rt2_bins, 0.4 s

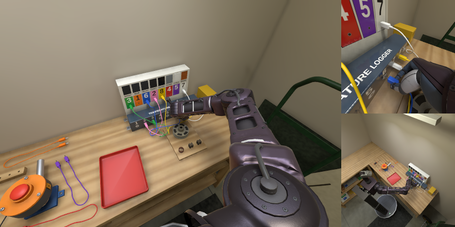R 539 -402 41, 47 10 -88, -9 -98 -16, 3, tips 14 29 105, 13 50 105, 6 38 53, -9 36 47, -18 35 43. Base. Head -37 46. Camera 115 -24 638, 56 -43 -71, -60 -80 1

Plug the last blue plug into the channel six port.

0 138 129 128 128 128 128 255 128 134 125 129 121 125 128 128 128 128 128 129 128 128 128 128 128 128 128 128
